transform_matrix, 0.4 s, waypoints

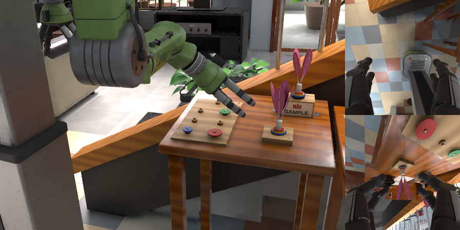R 382 -314 131, 44 -58 -68, 80 61 0, 70, tips 18 -43 146, 18 43 147, -18 43 147, -18 -43 147. L 386 247 216, 0 0 -100, 0 -100 0, 126, tips 18 74 147, 18 -74 147, -18 -74 147, -18 74 147. Base. Camera -485 -525 498, 83 38 -42, 40 -91 -4
right matrix: -0.411 0.796 0.444 0.382 0.544 0.606 -0.581 -0.314 -0.731 0.003 -0.682 0.131; gripper: 0.070; thumb: 0.018 -0.043 0.146; index: 0.018 0.043 0.147; middle: -0.018 0.043 0.147; ring: -0.018 -0.043 0.147
left matrix: 1.000 0.000 -0.001 0.386 0.000 -1.000 0.001 0.247 -0.001 -0.001 -1.000 0.216; gripper: 0.126; thumb: 0.018 0.074 0.147; index: 0.018 -0.074 0.147; middle: -0.018 -0.074 0.147; ring: -0.018 0.074 0.147
base: 0.000 0.000 0.000

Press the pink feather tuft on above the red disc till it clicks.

right matrix: -0.413 0.796 0.442 0.379 0.545 0.605 -0.581 -0.310 -0.730 0.001 -0.684 0.133; thumb: 0.018 -0.042 0.146; middle: -0.018 0.042 0.147
left matrix: 1.000 0.000 -0.001 0.387 0.000 -1.000 0.001 0.247 -0.001 -0.001 -1.000 0.215
